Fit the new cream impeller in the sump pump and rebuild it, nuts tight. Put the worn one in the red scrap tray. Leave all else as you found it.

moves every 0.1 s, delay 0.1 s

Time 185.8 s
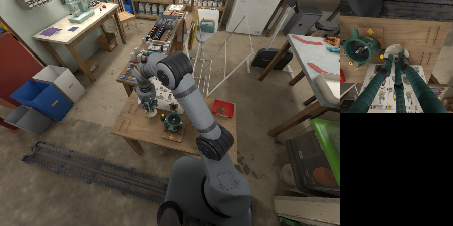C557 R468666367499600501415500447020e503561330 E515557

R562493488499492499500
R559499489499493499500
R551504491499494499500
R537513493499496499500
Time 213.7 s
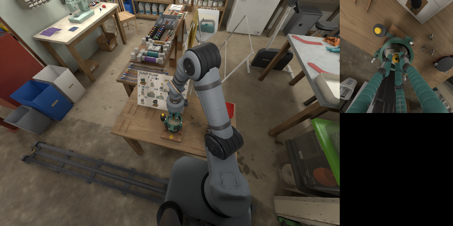C557 R505682360499600500551500586026e521558334 E515557

hold
R501500499500495500500
R500500500500475500500
R500500500500454500500
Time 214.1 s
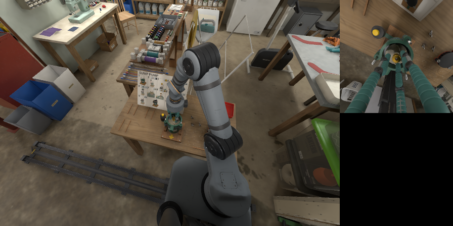C557 R505682360500600500549500587036e521558334 E515557

R500500500500443500500
R500500500500441500500
R500500500499441500500
R500500500499442500500
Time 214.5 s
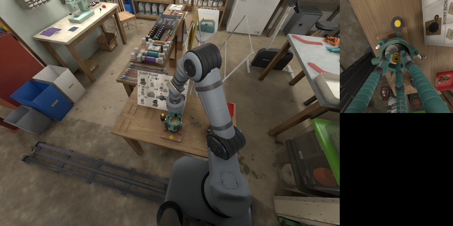C557 R505682360500600501469500595036e521558334 E515557

R500500500499442501500
R500500500500441501500
R500500500500442501500
R500500500500441500500
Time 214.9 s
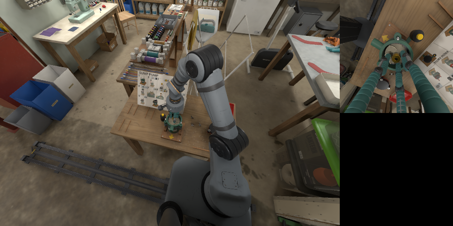C557 R505682360500600500407500537036e523559333 E515557

R500500500499442500500
R500500500499441500500
R500500500500442501500
R501500500500442501500
